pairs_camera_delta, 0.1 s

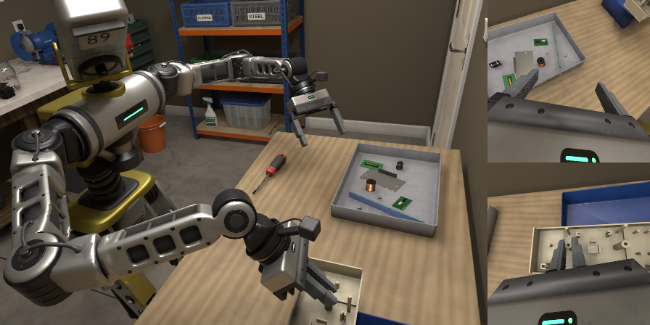R 135 210 588, 72 65 24, -20 53 -83, 12. L 214 -72 982, 35 91 -21, -91 28 -29, 110. Base. Camera 622, -10 -85 -51

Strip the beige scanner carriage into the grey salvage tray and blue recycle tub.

R: position x=+20 y=+23 z=-44 rotation rx=-0.3 ry=+0.2 rz=+0.0 grip=-12 | L: rotation rx=+0.0 ry=+0.0 rz=+0.1 | base forward=+0 left=+0 turn_left=+0.0
